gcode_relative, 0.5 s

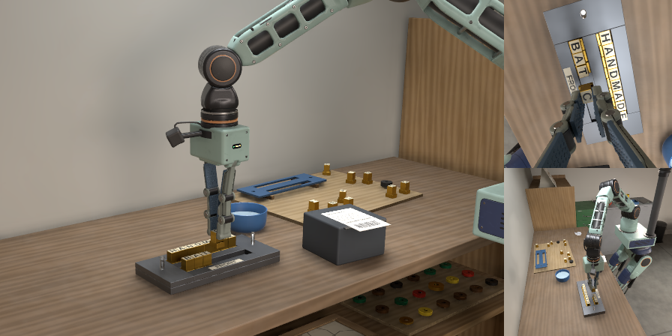R 423 448 888, 0 0 -100, 100 1 0, 14. Base. Camera -521 1166 1298, 74 -62 -25, -64 -77 2

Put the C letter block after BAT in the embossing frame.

G91 G1 X-0.7 Y3.1 Z-21.0 A-0.2 B0.1 C-0.3 S7.1
